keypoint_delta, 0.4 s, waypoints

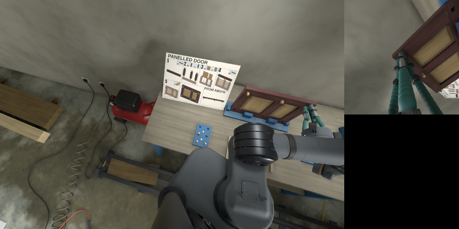R 680 664 326, 28 17 94, -6 98 -17, 12. Base. Camera 1719, 0 91 41, 100 0 0

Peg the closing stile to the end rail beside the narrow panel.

R497500493502489501500511497 B500500500
